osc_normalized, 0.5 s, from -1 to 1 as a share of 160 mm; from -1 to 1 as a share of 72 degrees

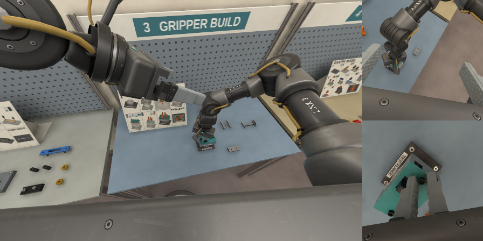R 458 -145 961, 0 0 -100, 49 87 0, 14. L 335 -17 1450, 32 -74 -59, -88 -47 12, 110. Base. Camera 124 -4 1608, 59 -4 -80, -6 -100 0

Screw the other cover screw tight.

[-0.005, 0.001, 0.000, 0.000, 0.000, 0.003, 1.00, 0.000, 0.000, 0.000, 0.000, 0.000, 0.000, -1.00, 0.000, 0.000, 0.000]
